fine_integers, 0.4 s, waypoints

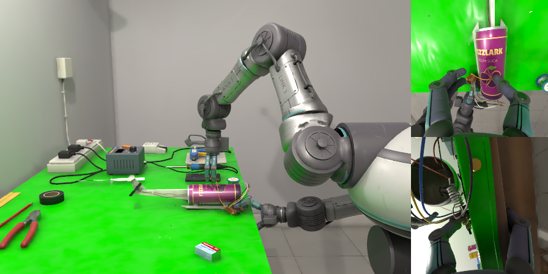R 272 285 -9, 30 94 -17, -10 -14 -98, 40, tips 0 -24 96, 8 25 97, -8 29 97. L 298 351 87, -4 3 -100, 99 -15 -4, 35, tips 0 24 96, 8 -23 97, -8 -23 97. Camera -590 366 370, 98 0 -20, 0 -100 -1
27212,28457,-918,-17131,3136,-1878,4000,0,-2441,9615,760,2457,9700,-760,2920,9681,29780,35068,8719,-23421,-20148,124,3548,0,2389,9610,760,-2282,9673,-760,-2296,9691

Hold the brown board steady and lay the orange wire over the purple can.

27217,28460,-933,-17137,3141,-1881,2077,0,-914,9217,760,1234,9491,-760,1750,9577,29785,35064,8715,-23421,-20150,125,3570,0,2392,9607,760,-2300,9672,-760,-2367,9689
